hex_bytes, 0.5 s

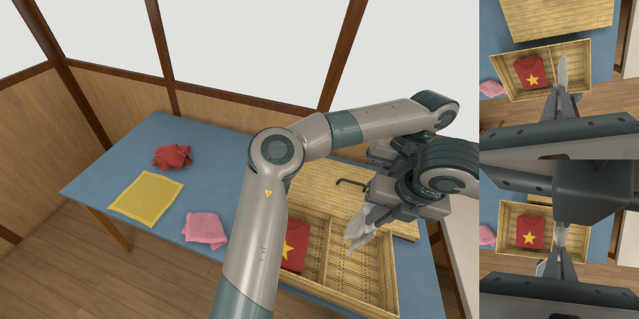R 346 506 269, 7 98 16, 93 0 -38, 8. L 373 506 340, -7 99 -16, 93 0 -38, 8. Base. Camera 1658, 1 72 69, 100 -1 0

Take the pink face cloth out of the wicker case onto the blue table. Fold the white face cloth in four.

800814800800800800F73801813800800800800F4083B96A801
